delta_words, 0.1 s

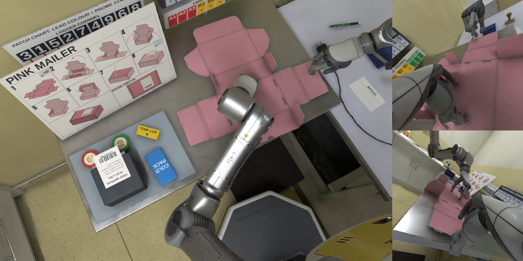R 403 944 469, -31 95 -7, -93 -32 -20, 23, tips 15 23 122, 17 79 124, 7 47 81, -11 44 72. L 158 958 381, 0 100 0, -40 0 -91, 46, tips 12 -7 134, 16 -93 135, 7 -47 80, -11 -43 71. Base. Camera 975, 0 96 28, 100 0 0

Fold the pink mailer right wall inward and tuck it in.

R down 20 tipaway 0 open 1t500500500i500500500m500500500r500500500 L left 1 down 13 near 2 tipaway 0 close 15t501493501i500503500m500500500r500500500 B500500500
